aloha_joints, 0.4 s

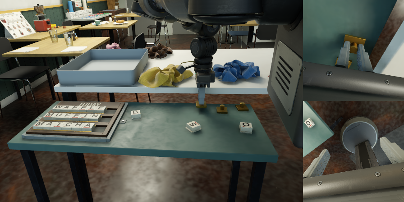R joints 126 13 -91 136 -67 29 -126, 323 -78 330, 0 0 -100, -26 -97 0, 110. L joints 87 34 -110 83 -68 0 58, 563 308 43, 0 0 -100, 99 15 0, 17. Torso joints 691. Base. Camera -294 274 437, 87 24 -42, 25 -97 -5
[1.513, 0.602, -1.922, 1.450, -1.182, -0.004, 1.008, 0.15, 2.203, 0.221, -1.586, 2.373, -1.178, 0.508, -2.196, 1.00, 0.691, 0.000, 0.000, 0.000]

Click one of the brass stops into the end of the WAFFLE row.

[1.574, 0.779, -1.923, 1.569, -1.223, -0.030, 0.933, 0.00, 2.203, 0.219, -1.585, 2.373, -1.178, 0.509, -2.195, 1.00, 0.691, 0.000, 0.000, 0.000]
